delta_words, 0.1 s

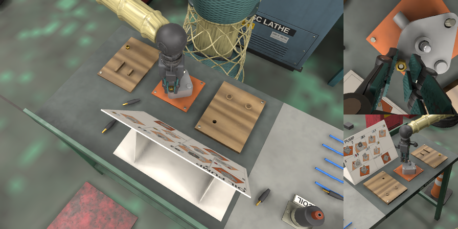R -1 741 491, -1 100 0, 100 1 -3, 21. Camera 824, 0 89 45, 100 0 0

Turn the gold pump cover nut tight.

R down 1 away 1 ccw 1 close 21
